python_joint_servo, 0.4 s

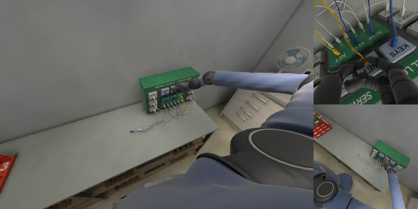R joints 60 82 -79 115 -29 -23 50, 764 -524 288, 70 11 -71, 36 80 48, 0, tips 0 -15 173, 15 11 176, -15 -25 119. Torso joints 931. Base. Head -24 47. Camera 124 -42 927, 63 -27 -73, -40 -92 -1
arm.servo_j([1.043, 1.436, -1.382, 1.999, -0.499, -0.403, 0.865])
arm.gripper.move(0.000)
arm.move_thumb(0.000, -0.015, 0.173)
arm.move_index(0.015, 0.011, 0.176)
arm.move_middle(-0.015, -0.025, 0.119)
torso.move(0.931)
base.move(0.000, 0.000, 0.000)
head.move(-0.412, 0.819)

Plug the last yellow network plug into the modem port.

arm.servo_j([1.036, 1.443, -1.382, 2.007, -0.481, -0.406, 0.860])
arm.move_thumb(0.000, 0.005, 0.164)
arm.move_index(0.015, -0.016, 0.162)
